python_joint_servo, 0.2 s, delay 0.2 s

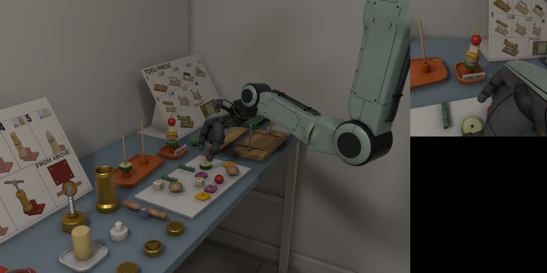R joints 26 -2 102 9 -59 22, 573 -167 68, 26 28 -92, 74 -67 0, 39, tips 20 16 149, 20 97 150, 8 52 89, -13 48 79. Torso joints 720. Camera 38 876 577, 43 -83 -36, -89 -46 0
arm.servo_j([0.457, -0.028, 1.787, 0.149, -1.033, 0.383])
arm.gripper.move(0.039)
arm.move_thumb(0.020, 0.016, 0.149)
arm.move_index(0.020, 0.097, 0.150)
arm.move_middle(0.008, 0.052, 0.089)
arm.move_ring(-0.013, 0.048, 0.079)
torso.move(0.720)

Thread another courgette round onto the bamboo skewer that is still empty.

arm.servo_j([0.477, -0.035, 1.796, 0.162, -1.041, 0.358])
arm.gripper.move(0.040)
arm.move_index(0.020, 0.096, 0.150)
arm.move_middle(0.008, 0.053, 0.088)
